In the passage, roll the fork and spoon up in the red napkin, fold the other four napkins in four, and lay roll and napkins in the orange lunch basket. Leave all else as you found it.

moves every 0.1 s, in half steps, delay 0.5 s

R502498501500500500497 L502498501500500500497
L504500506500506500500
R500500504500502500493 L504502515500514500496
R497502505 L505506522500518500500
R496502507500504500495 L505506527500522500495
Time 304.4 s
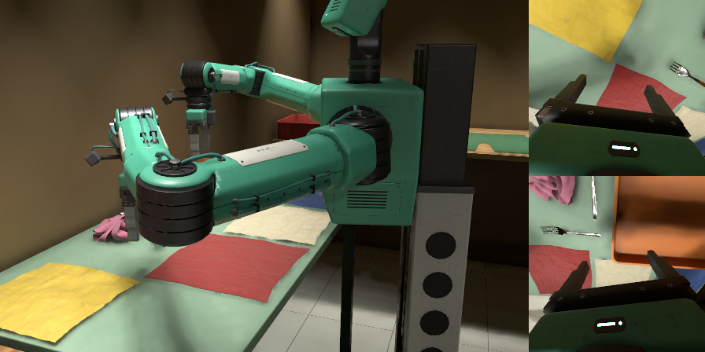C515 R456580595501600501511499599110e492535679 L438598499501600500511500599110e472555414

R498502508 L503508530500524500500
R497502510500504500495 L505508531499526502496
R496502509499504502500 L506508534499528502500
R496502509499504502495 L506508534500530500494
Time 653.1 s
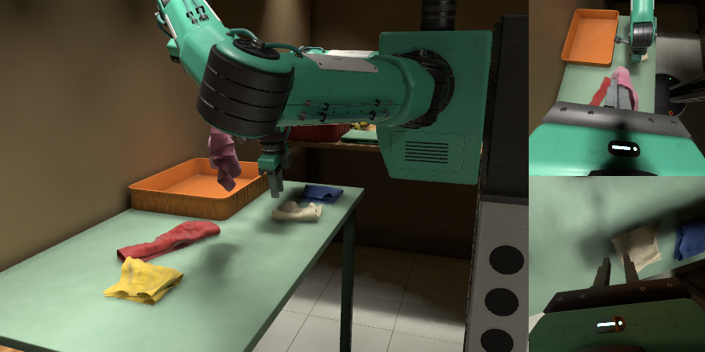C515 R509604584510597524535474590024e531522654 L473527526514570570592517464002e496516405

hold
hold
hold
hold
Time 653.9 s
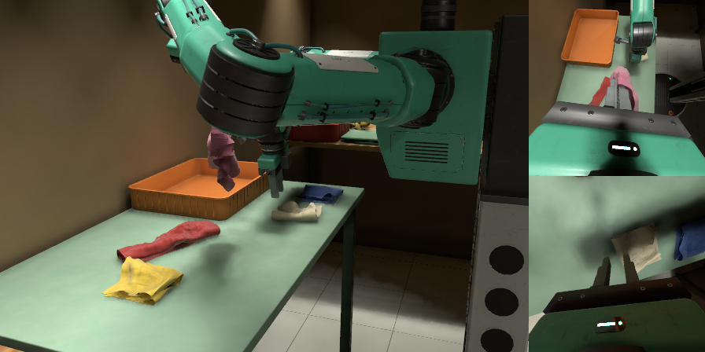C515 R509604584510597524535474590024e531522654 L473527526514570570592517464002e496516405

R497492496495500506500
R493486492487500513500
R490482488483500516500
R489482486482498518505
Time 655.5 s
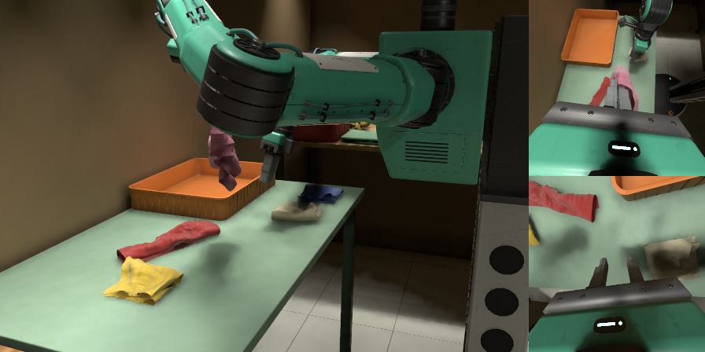C515 R501593575472595488531521593034e545524668 L473527526514570570592517464002e496516405

R486468482477488524500
R486468482477488524500
R488470483480488523500
R490472484480486522507
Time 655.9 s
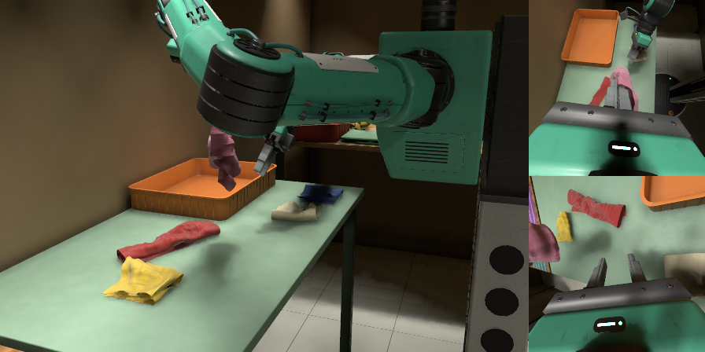C515 R496586571454582466516545588039e552527674 L473527526514570570592517464002e496516405

R491472487483488521500
R493474488484488519500
R495478488486488515500
R496480489488490514500
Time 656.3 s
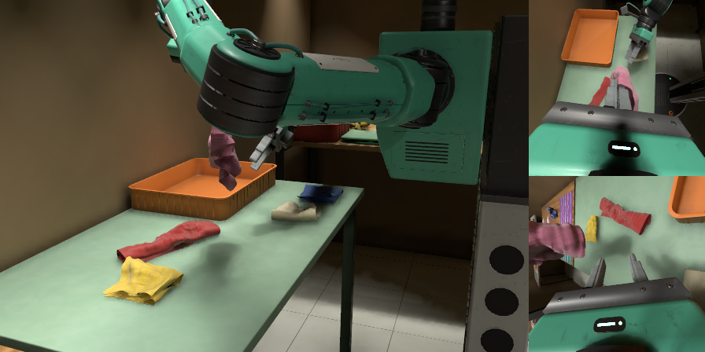C515 R493579566445566449499560580043e559533678 L473527526514570570592517464002e496516405

R496482489489492513500
R497486492490492511500
R499490497
hold
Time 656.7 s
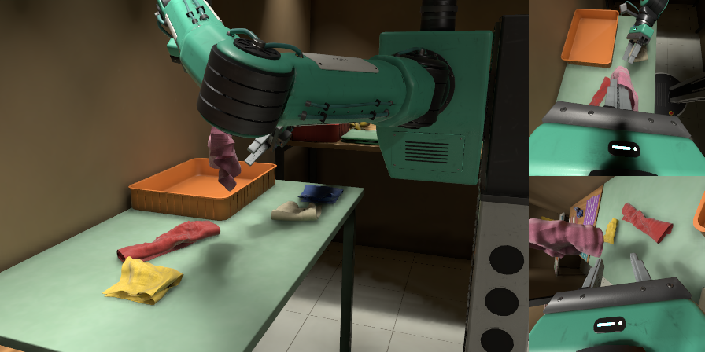C515 R490574564442552438484567572050e563538680 L473527526514570570592517464002e496516405

hold
hold
hold
hold
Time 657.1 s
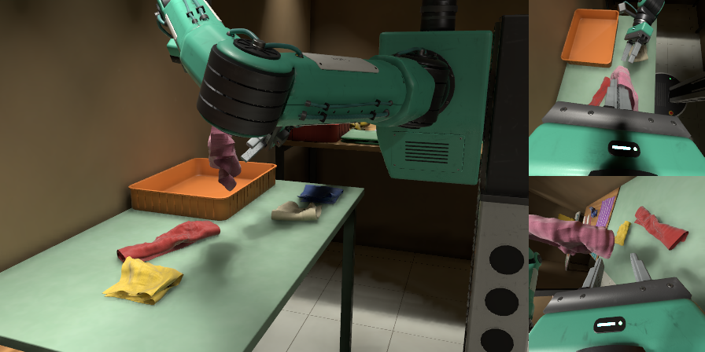C515 R489571561442541430472571565050e565540681 L473527526514570570592517464002e496516405

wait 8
L502498501499494493500
L503498499497488487500
L503498499496486485500
L504500497496484485500
L504500497497484483500
L504498497497484483500
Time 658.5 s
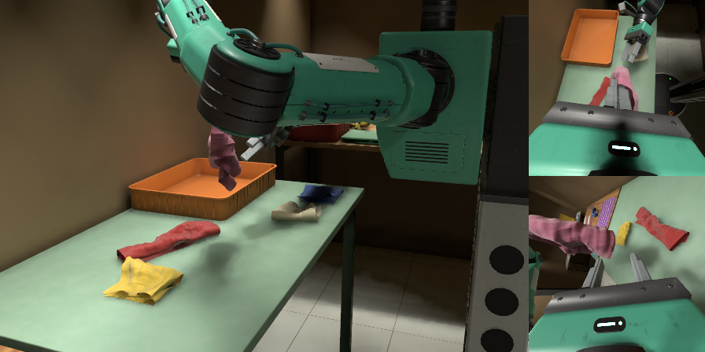C515 R489570561442541430472571565050e565540681 L473527526514570570592517465002e496516405

L503498499495482482500
L503500499495480479500
L503500499495480479500
L504500497495480479500
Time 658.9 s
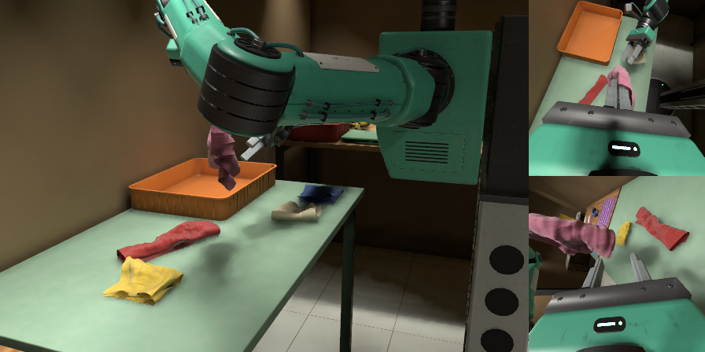C515 R489570561442541430472571565050e565540681 L472528526514570570597505475002e496516405

L504500497495478478500
L504500497495478478500
L504500497495478478500
L504500497494476477500
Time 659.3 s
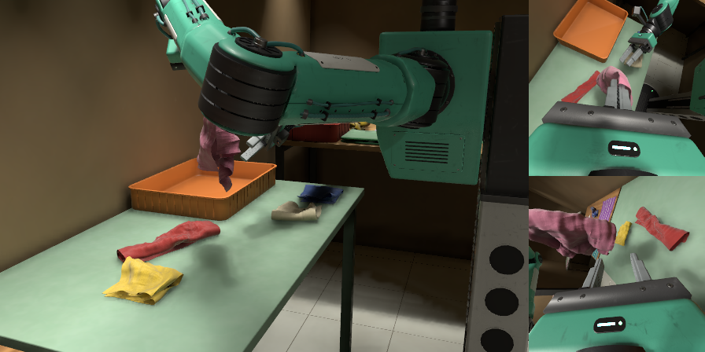C515 R489570561442541430472571565050e565540681 L472528525515570570599490489002e497516405

L504500497494476477500
L504500497494476477500
L504500497495476475500e504490497
L504500497495476475500
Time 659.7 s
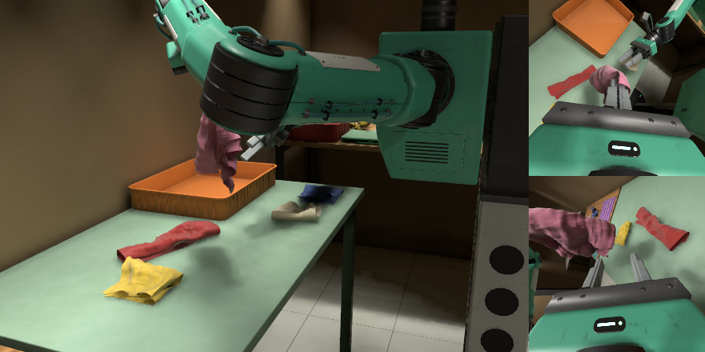C515 R489570561442541430472571565050e565540681 L473528525515571569596474505002e497516404

L502498496495474475500
L502500496495474475500
L504500497495474475500
L504500497493474474500
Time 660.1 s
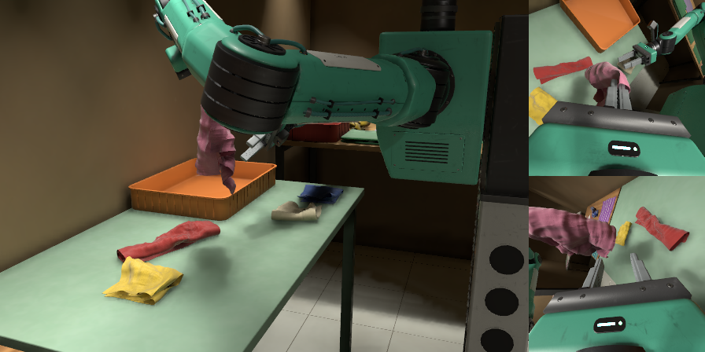C515 R489570561442541430472571565050e565540681 L473529524515571569588458524002e498515404

L504500497493474474500
L504500497493474474500
L504500497493472474500
L502500496493472474500
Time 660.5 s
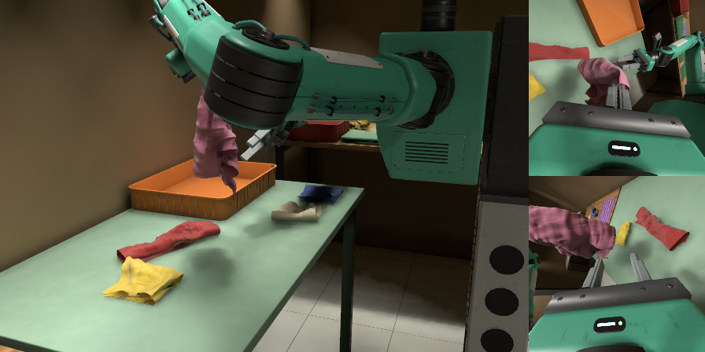C515 R489570561442541430472571565050e565540681 L473529523516571568572444541002e499514403

L502500496495474475500
L504500497495474475500
L504500497493474474500
L504500497493474474500
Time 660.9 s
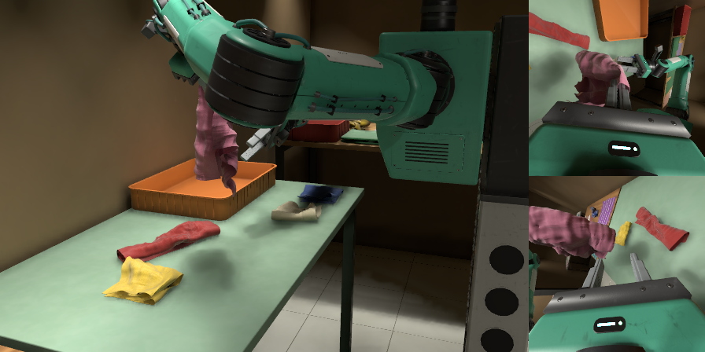C515 R489570561442541430472571565050e565540681 L473529522516572568550435557002e499513403

L504500497495474475500
L504500497494474477500
L504500497494474477500
L504500497494474477500e503490499
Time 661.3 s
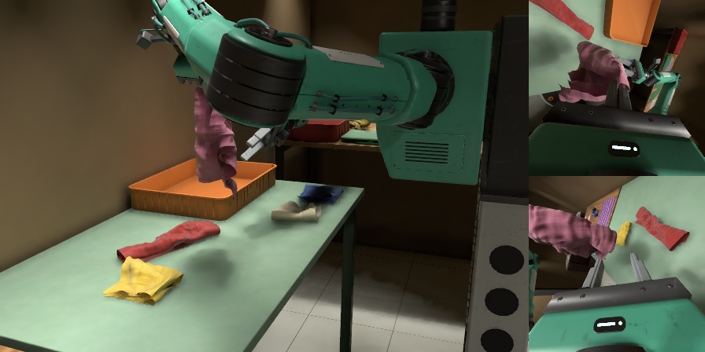C515 R489570561442541430472571565050e565540681 L473530522517572567524431568002e500513403

L502500496494476477500
L504498497494476477500
L504500497494476477500
L504500497495476479500
